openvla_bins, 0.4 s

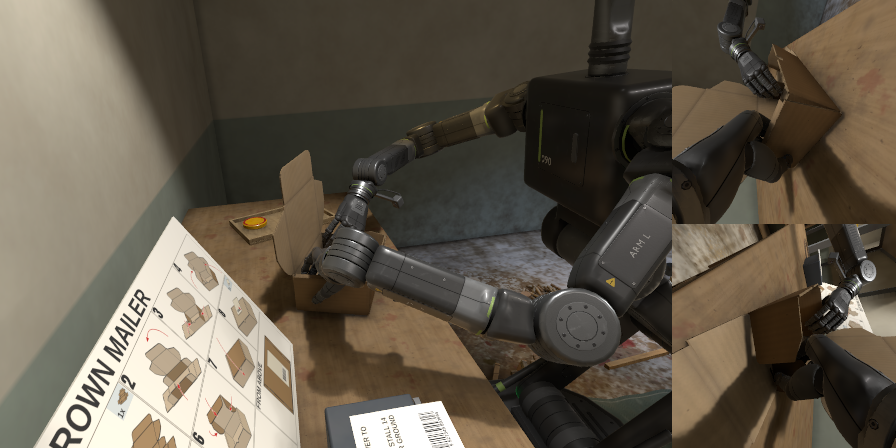R 3 68 1012, -52 81 26, 6 34 -94, 0, tips 20 46 122, 21 57 126, 5 54 125, -13 49 122, -27 50 108. L -34 139 805, -46 70 55, -19 52 -83, 6, tips 14 -38 122, 21 -59 124, 4 -60 125, -13 -61 122, -28 -63 110. Base. Camera 1277, -6 -92 -39

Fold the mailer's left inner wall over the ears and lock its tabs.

128 128 128 128 128 128 0 128 128 128 128 128 128 128 128 128 128 128 128 128 128 128 126 130 125 138 121 139 0 125 148 138 129 118 132 128 122 131 127 121 131 128 125 129 128 128 128
